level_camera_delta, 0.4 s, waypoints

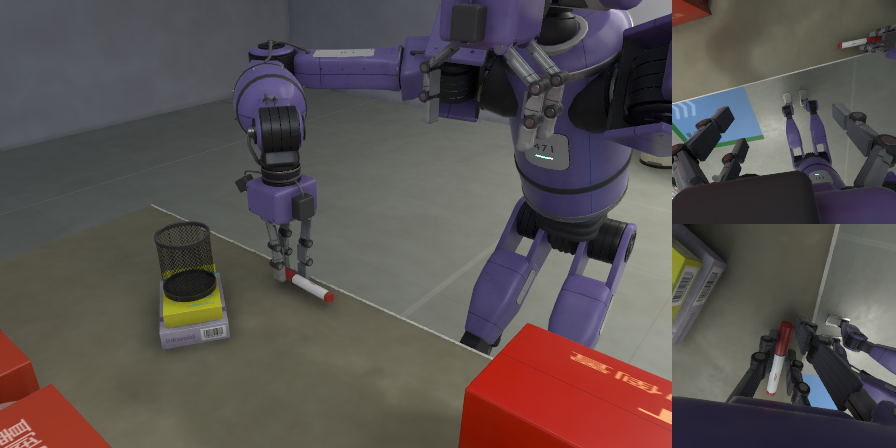R -93 495 835, 0 100 1, 70 0 71, 19. L 173 202 659, 0 100 0, -75 0 67, 128. Camera 530, -1 44 90, 100 1 0

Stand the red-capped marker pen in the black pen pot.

R480428487516457524482 L500500500
